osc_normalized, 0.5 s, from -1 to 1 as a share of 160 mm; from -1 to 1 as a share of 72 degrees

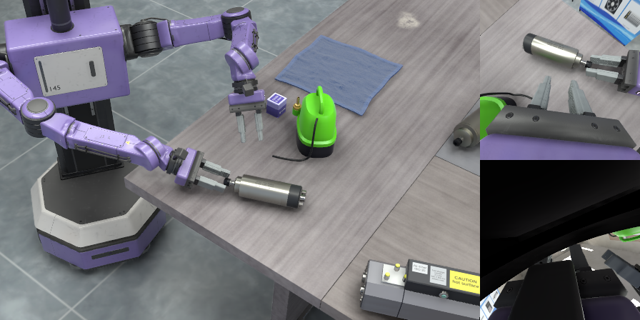R 627 327 784, 46 83 -30, -81 53 23, 36. L 576 425 873, 59 -4 -81, -32 -93 -19, 36. Camera 1751 -13 2007, -68 23 -70, 31 95 2

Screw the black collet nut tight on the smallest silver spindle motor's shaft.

[-0.143, -0.311, 0.160, 0.000, 0.000, 0.000, 0.23, -0.545, 0.389, 0.133, -0.047, 0.111, 0.164, 0.24]
